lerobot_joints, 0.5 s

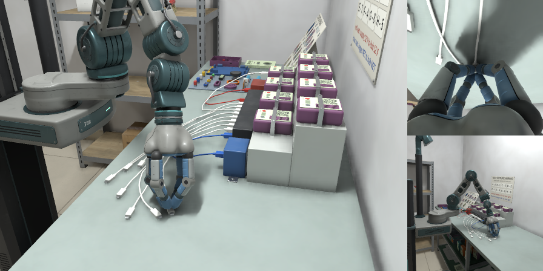R joints -20 50 26 129 17 6 -24, 499 -224 827, 13 -41 -90, 97 -15 21, 4, tips 0 -13 158, 16 0 157, 0 9 157, -10 0 158. Torso joints 571. Base. Camera 743 -795 1276, -26 86 -44, 96 28 -1
{"j1.pos": -19.8, "j2.pos": 50.3, "j3.pos": 25.8, "j4.pos": 128.6, "j5.pos": 17.0, "j6.pos": 5.5, "j7.pos": -24.0, "grip.pos": 2, "thumb_x.pos": 0.0, "thumb_y.pos": -13.3, "thumb_z.pos": 157.7, "index_x.pos": 15.6, "index_y.pos": 0.0, "index_z.pos": 157.4, "middle_x.pos": 0.0, "middle_y.pos": 9.5, "middle_z.pos": 157.3, "ring_x.pos": -9.7, "ring_y.pos": 0.0, "ring_z.pos": 157.6, "t1.pos": 570.6, "forward.pos": 0.0, "left.pos": 0.0, "turn_left.pos": 0.0}

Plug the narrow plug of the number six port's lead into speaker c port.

{"j1.pos": -19.8, "j2.pos": 50.3, "j3.pos": 23.4, "j4.pos": 128.8, "j5.pos": 17.1, "j6.pos": 7.7, "j7.pos": -24.6, "grip.pos": 0, "thumb_x.pos": 0.0, "thumb_y.pos": -3.6, "thumb_z.pos": 152.7, "index_x.pos": 2.6, "index_y.pos": 0.0, "index_z.pos": 150.4, "middle_x.pos": 0.0, "middle_y.pos": -3.3, "middle_z.pos": 149.8, "ring_x.pos": 3.4, "ring_y.pos": 0.0, "ring_z.pos": 149.9, "t1.pos": 570.6, "forward.pos": 0.0, "left.pos": 0.0, "turn_left.pos": 0.0}
